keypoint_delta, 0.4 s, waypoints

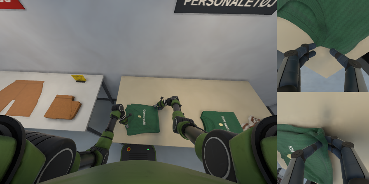R 194 978 414, -33 94 2, 94 33 -4, 0, tips 0 -8 142, 12 9 145, -12 9 145. L -127 949 244, 0 100 0, 56 0 -83, 36, tips 0 27 146, 12 -26 147, -12 -26 147. Base. Head 0 57. Camera 1809, 0 84 54, 100 0 0

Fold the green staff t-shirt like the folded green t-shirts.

R500500500t500522487i500482491m500482491 L503506492490501494509501504t500500500i500500500m500500500 E499500
